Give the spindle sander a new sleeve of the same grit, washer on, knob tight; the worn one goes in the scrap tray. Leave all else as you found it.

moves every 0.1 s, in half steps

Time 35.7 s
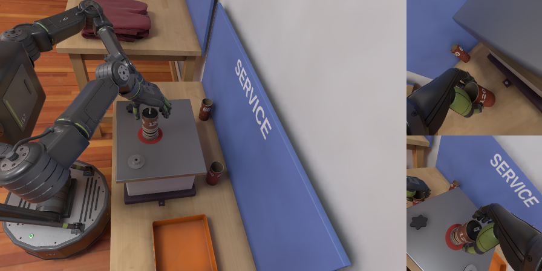C551 R480658394500600500588500548070t515505625i521588626m504591626r487591622l473588609e439613307 L474717458500600500401500489047t515483624i521421625m504421625r487427622l472425609e403645513

R498526499t500511500i500489500m500488500r500488500l500487500
R496514499t500510500i500489500m500488500r500488500
Rt500509500i500495500m500493500r500495500
Rt500496500i500499500m500498500r500495500
Rt500504499i500497499m500499499r500496500l500499500
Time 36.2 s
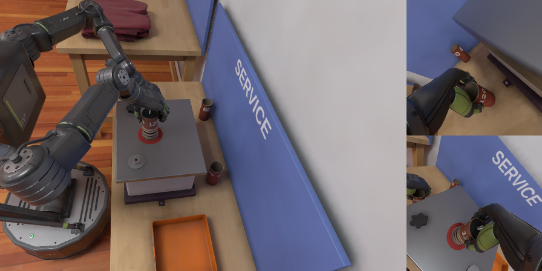C551 R480661394500600500588500548050t515513625i521578626m504579626r487576622l473575609e440614307 L474717458500600500401500489047t515483624i521421625m504421625r487427622l472425609e403645513

R498494499t501511498i500493499m500497499 L501496498
R498474499t501518497i500491498 L501474498
R498448499m500496499 L499448497
R498428499t501518498i499488499m500493499r500497500l500497500e486468508 L497420497500502500500
R501414498 L497400492500506500500
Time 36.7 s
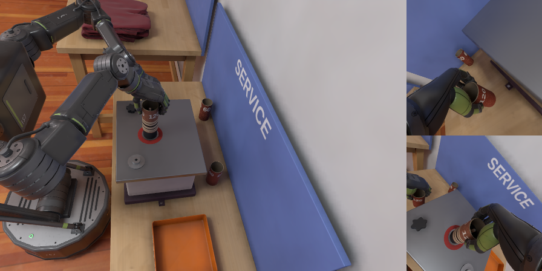C551 R480649394500600500588500548047t515515624i521576626m504578625r488571622l473573609e438610307 L474704458500600500400500490047t515483624i521421625m504421625r487427622l472425609e402641514

R501408498 L496390488500510500500
R499410497t501517497i500489498 L498392482500512500500e493454497
R499418497 L501394477500512500500e499452491
R500428494500502500500 L500392472500514500500
R506450479500504500500 L498394467500516500500
